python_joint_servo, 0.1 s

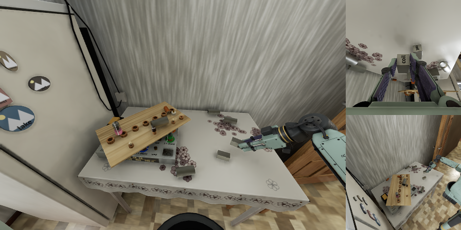R joints 83 92 -83 93 -55 81 113, 697 -182 102, 14 57 -81, -97 23 -1, 31. Torso joints 572. Base. Head 20 38. Camera 237 30 564, 74 27 -62, 34 -94 0
arm.servo_j([1.451, 1.606, -1.453, 1.628, -0.953, 1.420, 1.975])
arm.gripper.move(0.031)
torso.move(0.572)
base.move(0.000, 0.000, 0.000)
head.move(0.350, 0.663)

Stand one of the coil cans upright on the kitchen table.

arm.servo_j([1.445, 1.640, -1.421, 1.611, -0.918, 1.449, 1.988])
arm.gripper.move(0.021)
